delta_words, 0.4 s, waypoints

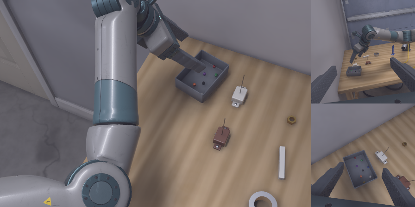R 39 713 579, 54 81 20, 35 0 -94, 92. L -373 508 746, 83 21 -51, -52 -2 -85, 128. Camera 864, -5 85 52, 100 6 0

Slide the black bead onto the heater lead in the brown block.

R right 30 down 82 away 10 tipaway 2 cw 19 tipright 12 close 77 L right 0 tipaway 0
